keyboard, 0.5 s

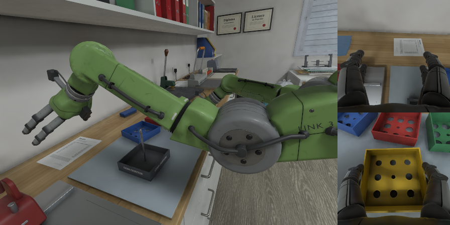R 94 357 776, -68 71 16, 23 0 97, 126, tips 18 -72 146, 18 69 147, -18 75 142, -18 -78 141. L -328 180 424, -70 64 31, 41 0 91, 126, tips 18 74 147, 18 -74 147, -18 -74 147, -18 74 147. Base. Camera 389, -3 37 93, 100 7 0

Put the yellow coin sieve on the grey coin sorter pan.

R> a25 r74 s37 e2 x15 thumb 0 2 0 index 0 -2 0 middle 0 5 0 ring 0 -2 1
